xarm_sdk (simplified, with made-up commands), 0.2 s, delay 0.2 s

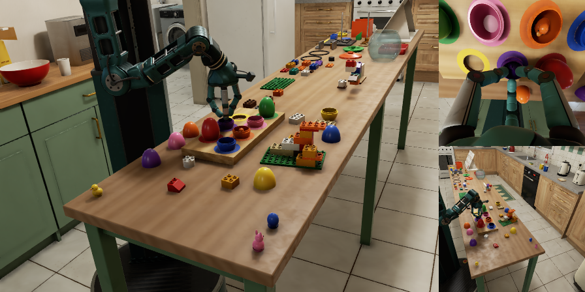R 89 313 72, 0 0 -100, 50 -86 0, 17, tips 0 -16 152, 14 8 152, -15 9 153. Base. Camera 1240 278 487, -91 1 -41, 4 100 -8
arm.set_servo_cartesian([89.2, 313.1, 72.4, -180.0, -0.1, 30.2])
arm.set_gripper_position(98)
arm.move_thumb(0.0, -15.9, 152.1)
arm.move_index(14.5, 8.3, 152.4)
arm.move_middle(-15.5, 8.9, 152.6)
base.move(0.0, 0.0, 0.0)

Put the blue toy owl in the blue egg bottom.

arm.set_servo_cartesian([89.2, 313.2, 82.4, -180.0, -0.1, 30.1])
arm.set_gripper_position(94)
arm.move_thumb(0.0, -16.1, 152.1)
arm.move_index(14.0, 8.7, 152.4)
arm.move_middle(-15.3, 8.8, 152.7)
base.move(-0.2, 0.0, 0.0)
